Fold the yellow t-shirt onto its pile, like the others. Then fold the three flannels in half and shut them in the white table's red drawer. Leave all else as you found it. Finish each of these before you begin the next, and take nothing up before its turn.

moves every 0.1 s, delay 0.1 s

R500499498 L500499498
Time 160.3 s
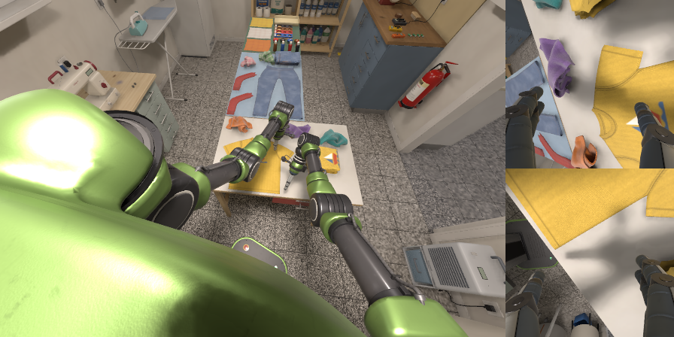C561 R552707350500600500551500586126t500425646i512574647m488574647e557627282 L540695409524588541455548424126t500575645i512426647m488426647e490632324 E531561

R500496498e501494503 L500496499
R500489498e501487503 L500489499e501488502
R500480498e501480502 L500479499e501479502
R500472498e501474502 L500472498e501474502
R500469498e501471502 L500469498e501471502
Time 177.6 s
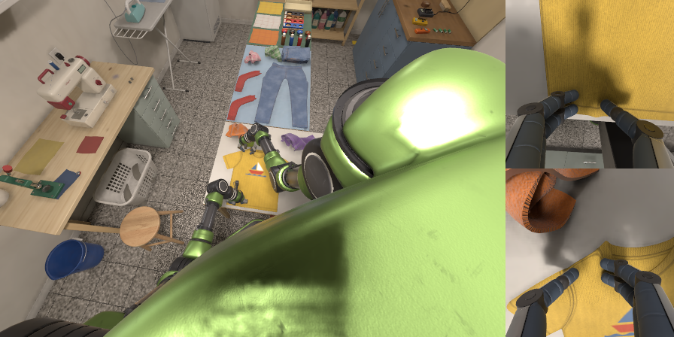C566 R490739385500600500599500485029t500477645i512523646m488523646e529650305 L478739303500600501599500485030t500523645i512477646m488477646e449655224 E466566

Rt500505500i500495500m500495500 Lt500495500i500504500m500504500
Rt500505500i500496500m500496500 Lt500495500i500504500
Rt500504500i500496500m500496500 Lm500504500
R500503498t500504500i500496500m500496500 Lt500496500i500504500
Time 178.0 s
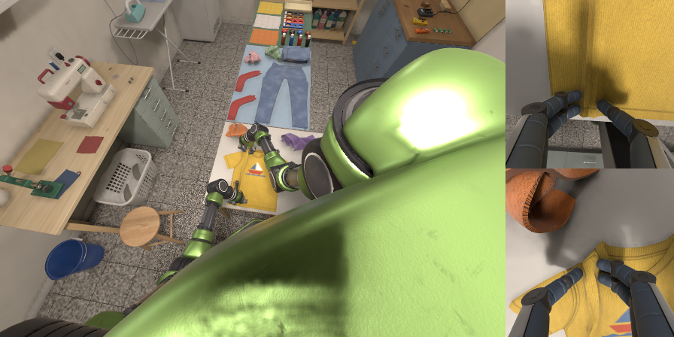C566 R490739385500600500599500485019t500482645i512518646m488518646e529650305 L478739303501600501599500485021t500518645i512481646m488480646e449655224 E466566

Rt500504500i500496500m500496500 Lt500496501i500504501m500503501
R501502498t500504500i500496500m500496500 Lt500496501m500503501
Rt500504500i500496500m500496500 Lt500496500i500504500m500504500
Rt500504500i500496500m500496500 L499504498t500494500i500505500m500505500
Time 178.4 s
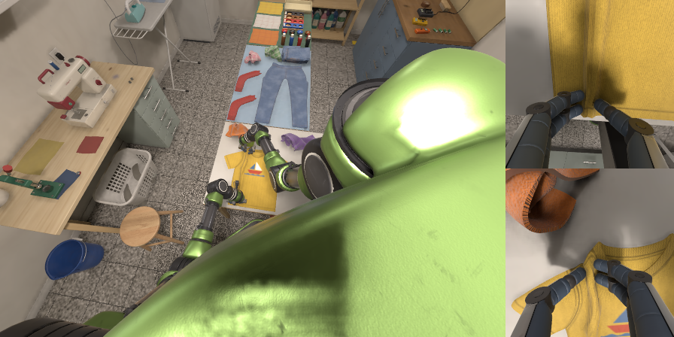C566 R490739385500600500599500485010t500486645i512514646m488514646e529650306 L478739303501600501599500485013t500514646i512484647m488484647e449655224 E466566

R500502498t500504500i500496500m500496500 Lt500494500i500505500m500505500
Rt500504500i500496500m500496500 L499503498i500505500m500504500
R500503498t500504500i500496500m500496500 Lt500495500i500505500m500504500
Rt500504500i500496500m500496500 Lt500495500i500505500m500505500
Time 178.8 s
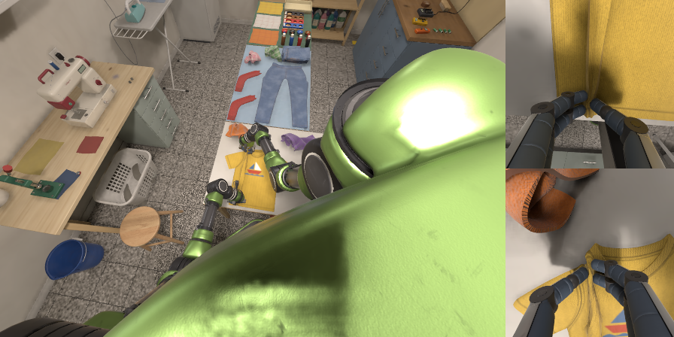C566 R490739385500600500599500485002t500491645i512510646m488510646e529650306 L478739303501600501599500485002t500508646i512489647m488488646e449655225 E466566

R500502498t500500501i500495500m500496500 Lt500499500i500505500
Rt500499500i500495500m500495500 Li500506500m500505500
Ri500494500m500495500 Lt500500499i500507499m500506499
Ri500493500m500494500 L500503497i500502499m500506499
Ri500498499m500494499 Lm500507499
Rm500493499
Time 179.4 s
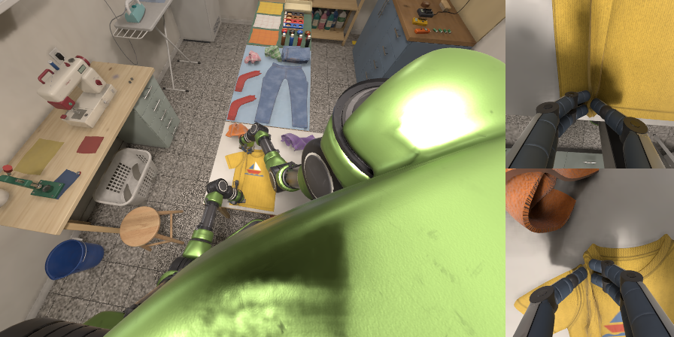C566 R491739385501600500599499485001t500488646i512507648m488507647e529650306 L478739303500600501599500485000t500510646i512492647m488492647e449655225 E466566

Rt500512495i500491496m500491496 Lt500495498i500505498m500504498
R500502498t500521489i500483492m500485492 Lt500484492i500513494m500512494
Rt500528484i500477488m500479488 Lt500475486i500520490m500519490
Lt500473484i500522489m500521489
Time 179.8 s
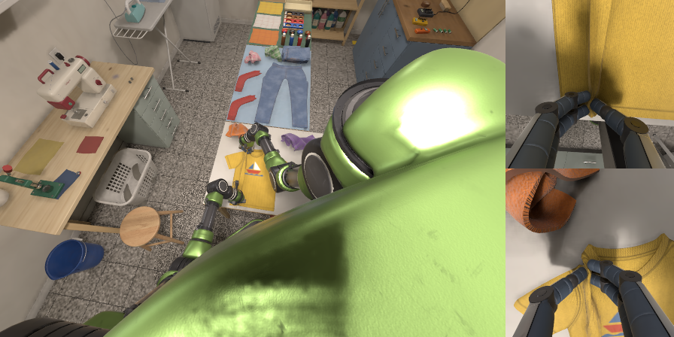C566 R490739385501600500599500485000t500489645i512505647m488504647e529650305 L478739303500600501599500485000t500509645i512493646m488494647e449655224 E466566

hold
R500502498 L500503498
Lm500520489
hold
hold
R500503498
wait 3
R501502498 L500504498
hold
L500503497
R500503498
hold
hold
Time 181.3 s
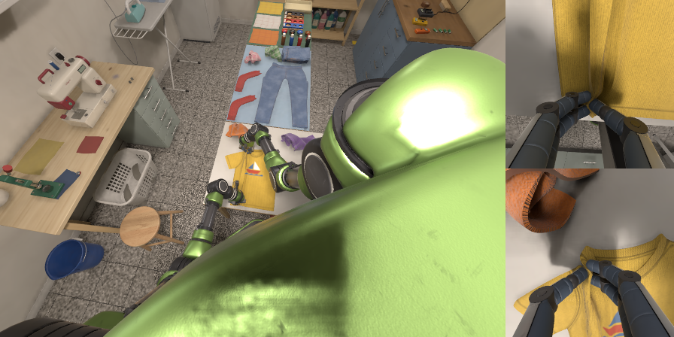C566 R491739385500600500599500485000t500490645i512504646m488504647e529650306 L478739303500600501599500485000t500507645i512494646m488494646e449655224 E466566

hold
R500502498
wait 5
R501498498 L500499497
R502494498 L500495497
R502489498499501501500 L501490497499501500500
R503484499 L502485497
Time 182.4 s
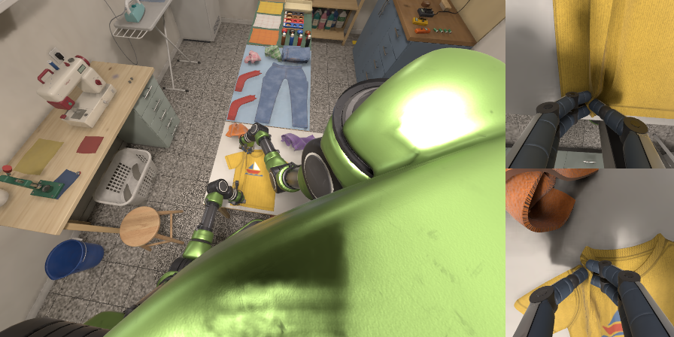C566 R491738384501600500599499485000t500490645i512503646m488504647e530650304 L478738302500600500599500485000t500507645i512494646m488495646e449655224 E466566

R504480499 L504481497
R505479498 L505480497499500501500
R506478498 L506479497
R508477498 L507478497
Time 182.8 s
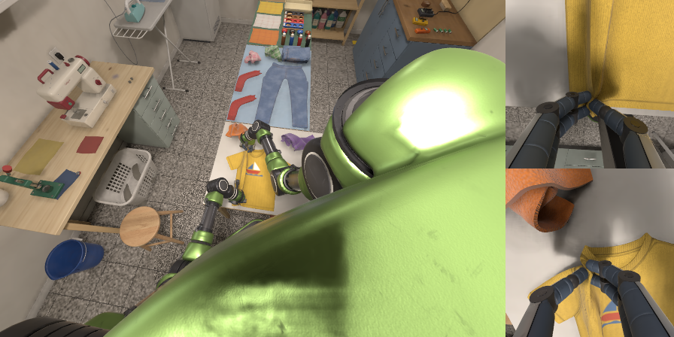C566 R492732384500600499599500484000t500490645i512503646m488504647e531651302 L479732302500600500599500484000t500507645i512494646m488495646e449655222 E466566

R510476498 L509476497
R512475497 L512475496
R514475497 L514475496
R516474497 L516475496
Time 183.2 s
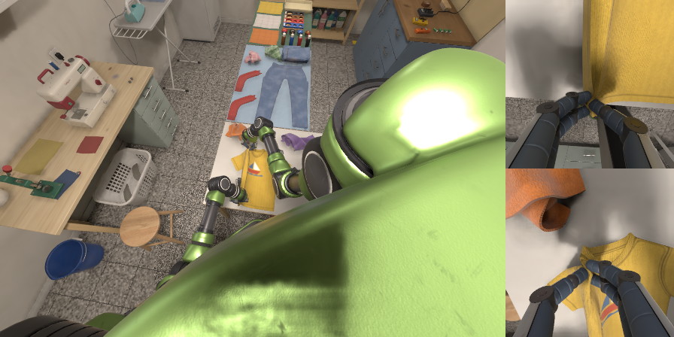C566 R495725384500600499599500484000t500490645i512503646m488504647e532652299 L482725301499600499599500484000t500507645i512494646m488495646e449655220 E466566

R517474496 L517475495
R518475496 L517475495
R518475496 L517475495
R517476496 L517476496
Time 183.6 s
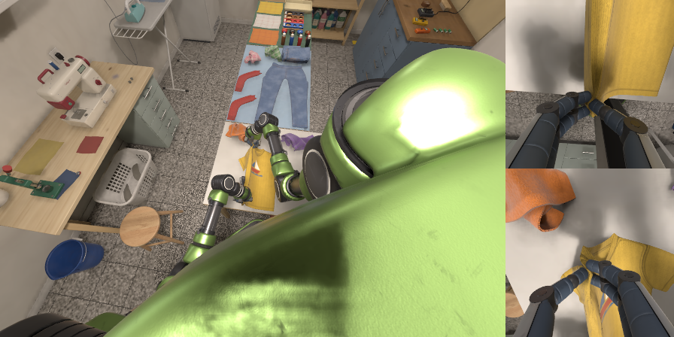C566 R501717383499600499599500484000t500490645i512503646m488504647e534653296 L488717300499600499599500484000t500507645i512494646m488495646e449655220 E466566

R517477496 L517477496
R516478496 L516478496
R516480496 L516480496
R515481496 L515482496
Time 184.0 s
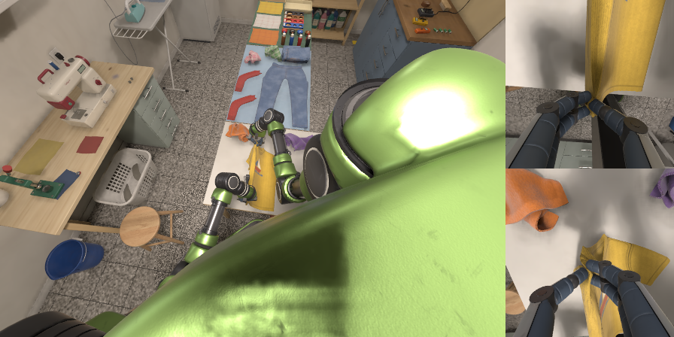C566 R506710382499600500599500484000t500490645i512503646m488504647e535653294 L493710299499600499599500484000t500507645i512494646m488495646e450655220 E466566

R514483496 L514483496
R513484496 L513485496
R512486497 L512487496
R511488497 L510489496
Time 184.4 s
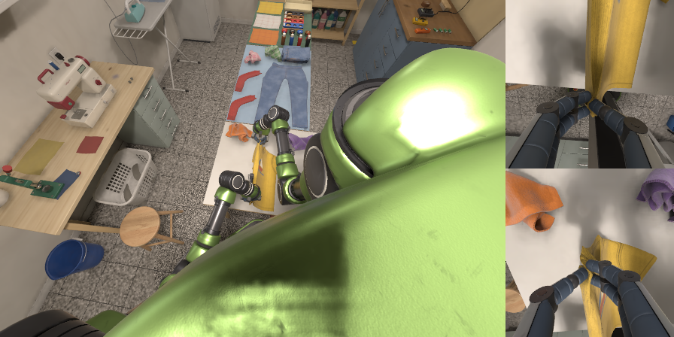C566 R511705382500600499599500484000t500490645i512503646m488504647e536654293 L497705298499600499599500484000t500507645i512494646m488495646e450655221 E466566

L507492497
hold
hold
hold
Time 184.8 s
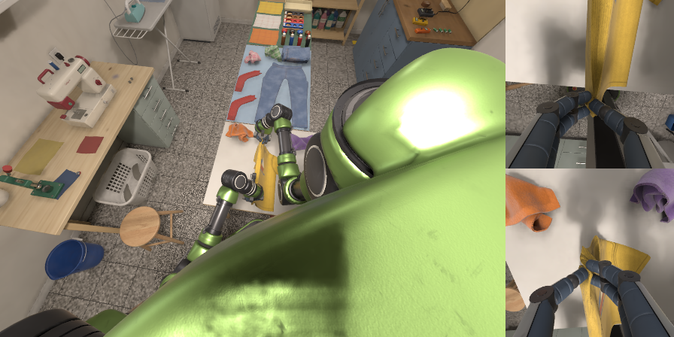C566 R513702381500600499599500484000t500490645i512503646m488504647e537654293 L500702298499600499599500484000t500507645i512494646m488495646e451655221 E466566

hold
hold
hold
hold
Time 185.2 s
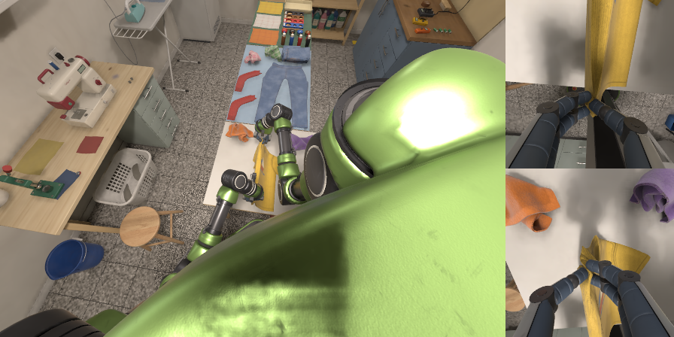C566 R513702381500600499599500484000t500490645i512503646m488504647e537654293 L500702298500600499599500484000t500507645i512494646m488495646e451655221 E466566

R497500499 L498501499500500499500
R494502500500500499500 L495503499500500498500
R492503500500500497500 L492504500500500497500
R490504501 L490505500500500497500
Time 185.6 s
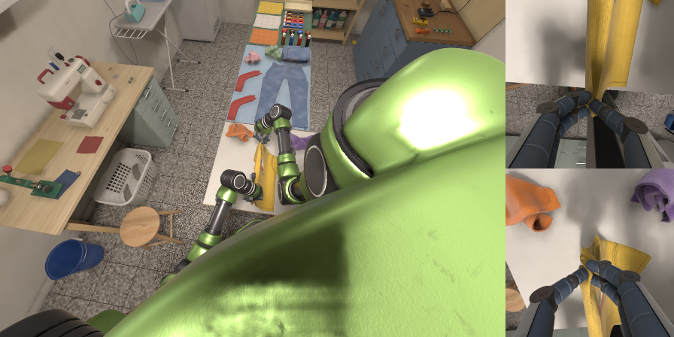C566 R512703381500600499599500484000t500490645i512503646m488504647e536654293 L499703298501600499599499484000t500507645i512494646m488495646e451655221 E466566

R489505501500500496500 L490506500500500496500
R488506501500499496500 L489507500500500496500
R488506501500500496500 L488508501500500496500
R487507501500500496500 L488508501500500496500
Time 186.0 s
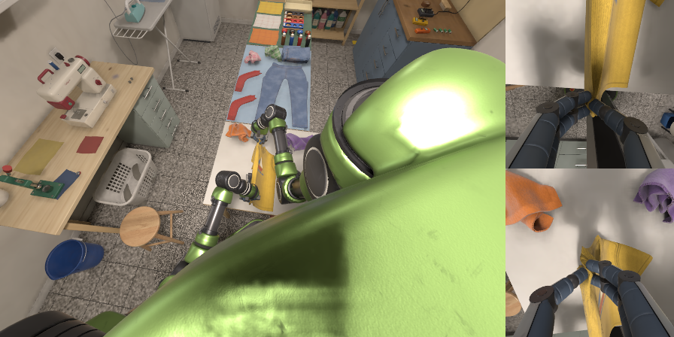C566 R509705382505600499599495484000t500490645i512503646m488504647e535653294 L496705299505600499599495484000t500507645i512494646m488495646e450655220 E466566

R487508501500500496500 L487509501500500496500
R487509501500500495500 L487509501500500495500
R487509501500500495500 L487510501500500495500
R486510501500500495500 L486511501499500495500
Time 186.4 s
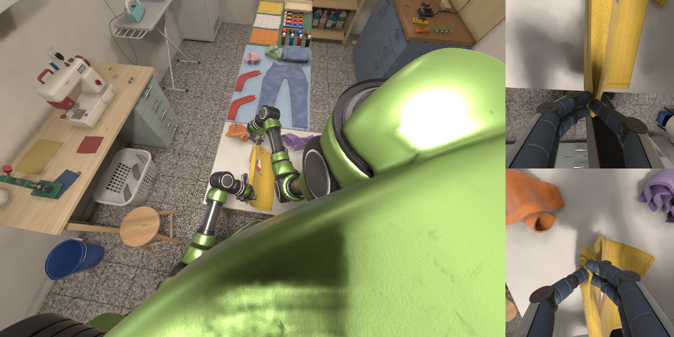C566 R505708383510600499598490484000t500490645i512503646m488504647e534653296 L492708300510600499598490484000t500507645i512494646m488495646e449655219 E466566

R486511502500500495500 L486512500499500494500
R486513501499500494500 L486513501499500494500
R487514501499500494500 L487515501499500494500
R486514501499500494500 L487515501499500494500
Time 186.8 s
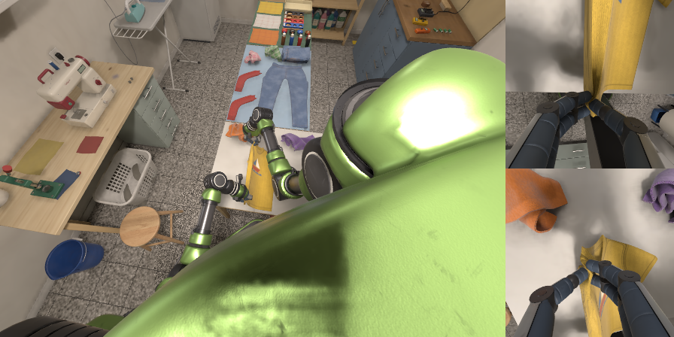C566 R501712383516599498597484484000t500490645i512503646m488504647e532652298 L488712300516599497597483485000t500507645i512494646m488495646e448655219 E466566

R487514502500500494500 L487515501500500494500
R486515502500500494500 L487516501500500494500
R487516501499500494500 L487516501499500494500
R487515501499500494500 L487516501499500494500
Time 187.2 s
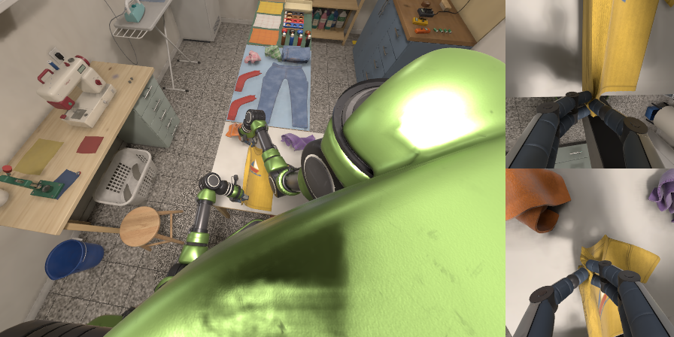C566 R497717384522597497596477485000t500490645i512503646m488504647e529651301 L484717301523597497596477485000t500507645i512494646m488495646e448655220 E466566

R487515501499500494500 L487516501499500494500
R487515501500500494500 L487516501499500494500
R487515501500500494500 L487516501499500494500
R487515501499500494500 L487515501499500494500
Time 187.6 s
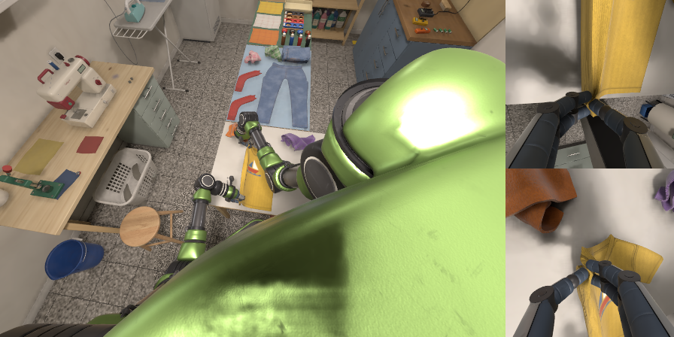C566 R493722385529596496594471485000t500490645i512503646m488504647e526649305 L480722302530595495594470485000t500507645i512494646m488495646e447655222 E466566

R487514501499500494500 L488514501499500495500
R488514501499500495500 L488514500499500495500
R488513501500500495500 L489514500500500495500
R489512501500500495500 L489513501500500495500
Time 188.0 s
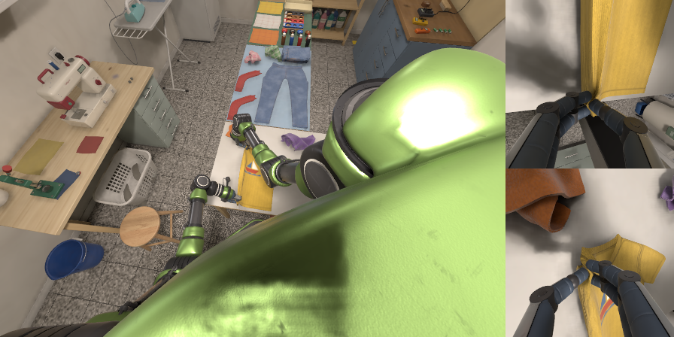C566 R489727385535593494592464485000t500491645i512503646m488504647e522647309 L476727302536593494592464486000t500507645i512494646m488495646e447654225 E466566

R489511501500500495500 L489512501500500495500
R490511501499500495500 L490511500499500495500
R490511501499500496500 L490511500499500495500
R491510501499500496500 L491510500499500496500
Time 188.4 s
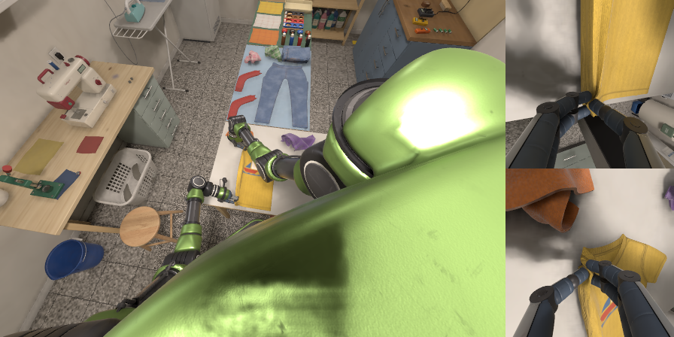C566 R486731386540591494590459486000t500491645i512503646m488504647e518644314 L473731303541591494590459486000t500507645i512494646m488495646e445654229 E466566

R492509501500500496500 L492510500500500496500
R493508500500500496500 L493509500500500497500
R493507500500500497500 L493508500500500497500
R494506499500500497500 L494507500499501497500
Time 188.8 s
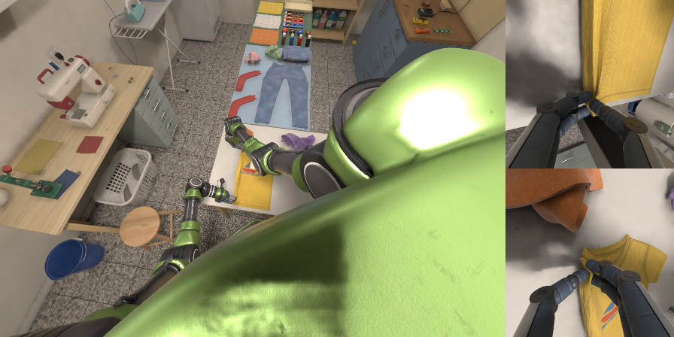C567 R483734386545589493588455486000t500491645i512503646m488504647e513640319 L471734303545589493588455486000t500507645i512494646m488495646e444653233 E466566

R496504500
L498502499
L499501498500500500500
hold
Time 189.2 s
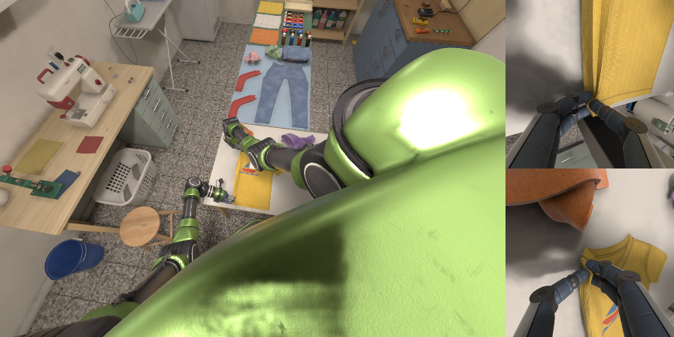C567 R482736387547588493587453486000t500491645i512503646m488504647e510637322 L470736303547588492587452486000t500507645i512494646m488495646e443652236 E466566

hold
L500499499
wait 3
R501498499
hold
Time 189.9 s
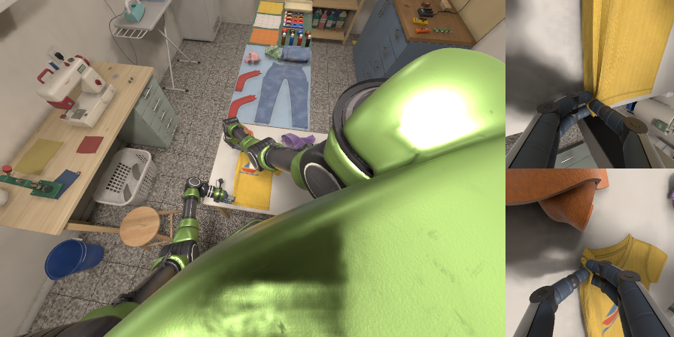C567 R482736387546588493587453486000t500491645i512503646m488504647e510637322 L469736303547588493587453486000t500507645i512494646m488495646e443652236 E466566

L501499499
hold
hold
L500500499
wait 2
R500499499t500522487i500484491m500483490 Lt500479487i500517491m500516491
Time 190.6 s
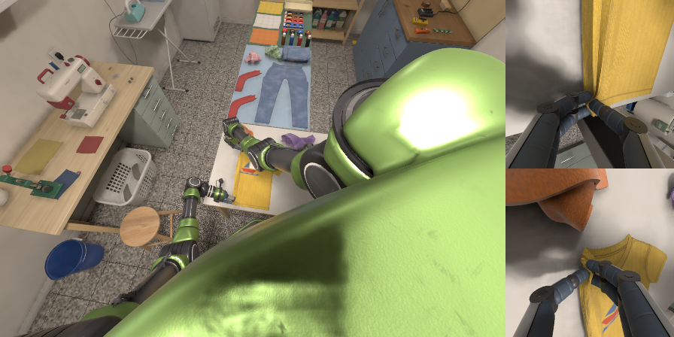C567 R482736387546588493587453486000t500491645i512503646m488504647e510637322 L470736303547588493587453486000t500507645i512494646m488495646e443652236 E466566

Rt500506495i500500497m500499496 L499499500t500495495i500501497m500501497
R499499498t500487500i500518500m500517499 Lt500515500i500484500m500484500
Rt500480501i500521500m500521500 L499499500t500522501i500478501m500478501
R498498497t500477502i500525501m500525501 L499498500t500524502i500477501m500476501
Rt500487501i500515501m500514501 L498498500t500513501i500487501m500487501
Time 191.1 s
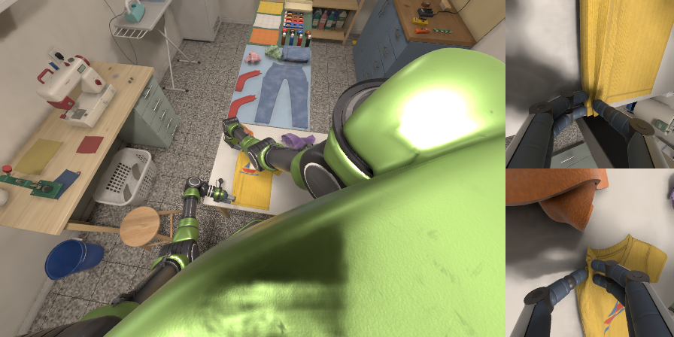C567 R482736387546588493587453486015t500483644i512515646m488515645e510637322 L469736304547588492587453486016t500517644i512484646m488484646e443652237 E466566

R498497498t500496501i500507501 L497497500t500504500i500495500m500495500
R498497499500500501500i500501500m500501500 L497497500501500501500
R496496499m500499500 L496496500i500501500
R496495499500500502500i500499500 L496495500500500502500
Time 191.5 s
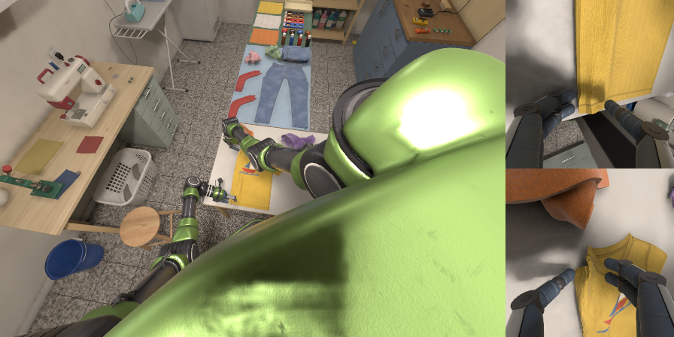C567 R481735387546588493587453486041t500470646i512529647m488529646e510637322 L468735304546588493587453486041t500530645i512471647m488471646e442652237 E466566

R495493499500500502500 L495494500500500502500
R495491499500500502500 L495492500500500503500
R496489500500500503500 L496490499501500503500
R497488499501500505500 L497488499501500505500
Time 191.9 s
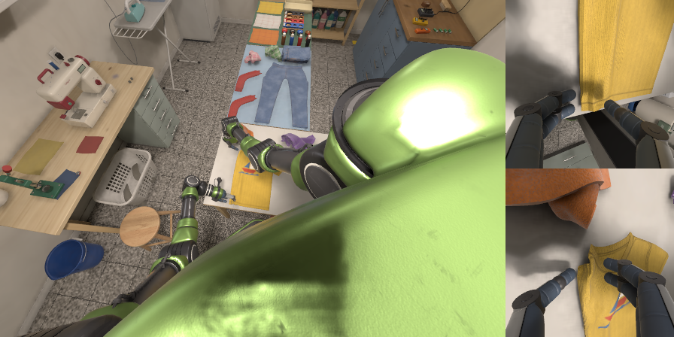C567 R480734387544589493588455486040t500471646i512528647m488528646e510638321 L467734304545589493588455486041t500530645i512472647m488471646e443652235 E466566

R499485499501500506500 L498485498501500506500
R500482499501500508500 L499482499501500508500
R500479499501500508500 L500481499501500508500
R501479499502500509500 L501480499502500509500
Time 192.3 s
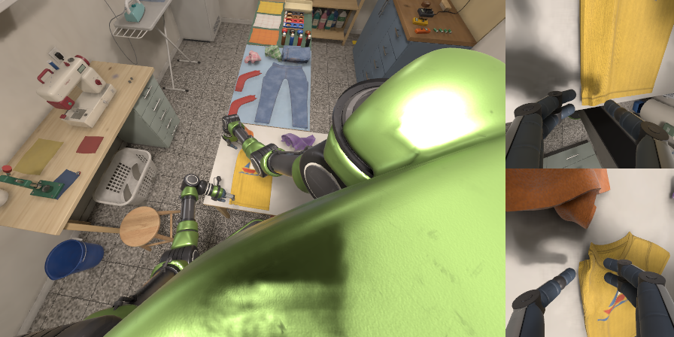C567 R479730387539592494591461486040t500471646i512528647m488528646e514641317 L466730304539592494591461485041t500530645i512472647m488471646e444653231 E466566

R502480499502500509500 L502480499502500509500
R505480498502500509500 L505481498502500509500
R511481497501500509500 L511481497501500508500
R518481496501500508500 L517481495501500508500
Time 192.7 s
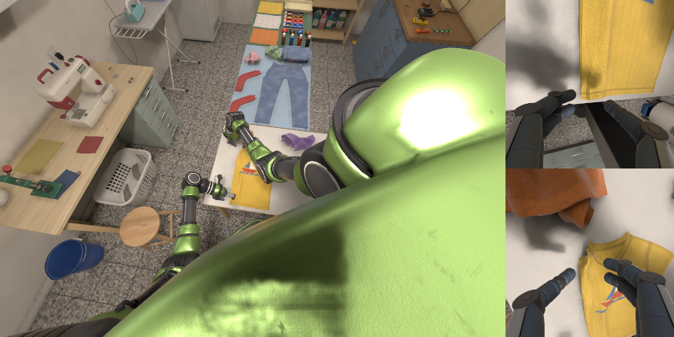C566 R479724387530595496594470485040t500471646i512528647m488528646e518645312 L466724305530595496594470485041t500530645i512472647m488471646e445654227 E466566

R523481494501500508500 L523481495501500508500
R528482494501500508500 L528483494502500509500
R531485493501500508500 L532485493502500508500
R533487493501500508500 L533487493502500508500
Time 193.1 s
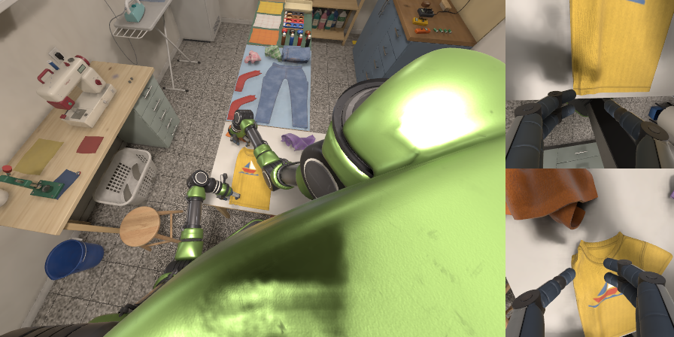C566 R485718386521598497597479485040t500471646i512528647m488528646e525649306 L472718303520598497597479484041t500530645i512472647m488471646e447655222 E466566

R533490493502500508500 L533490493501500508500
R532492493502500508500 L531492494501500507500
R529495493501500507500 L529495494501500506500
R527497494501500505500 L527497494501500505500
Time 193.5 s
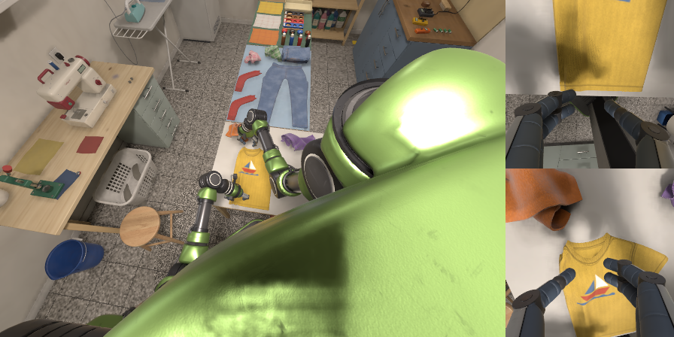C566 R495714384511599498598489485040t500471646i512528647m488528646e531652300 L482715302511599498598489484041t500530645i512472647m488471646e448655220 E466566

R526499495501500504500 L526499494501500504500
R525500494500500503500 L525499494501500503500
R524500494500500503500 L524500494501500503500
R523500494 L524500494
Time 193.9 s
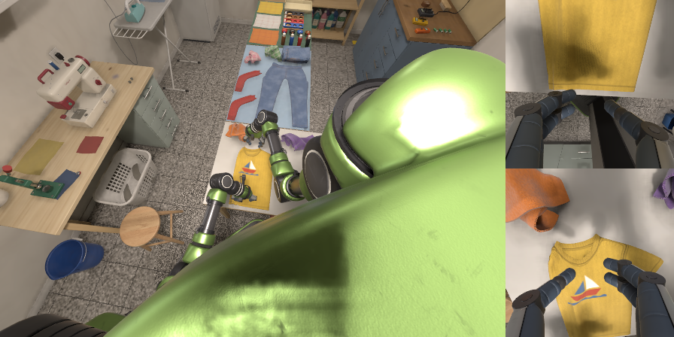C566 R503714383506600499599494485040t500471646i512528647m488528646e534653296 L490714300506600499599494484041t500530645i512472647m488471646e449655220 E466566

R522500495501500502500 L522501495501500502500
R521500495501500502500 L521501495501500502500
R520501495501500502500 L520501495501500502500
R519501495500500502500 L519501495500500502500
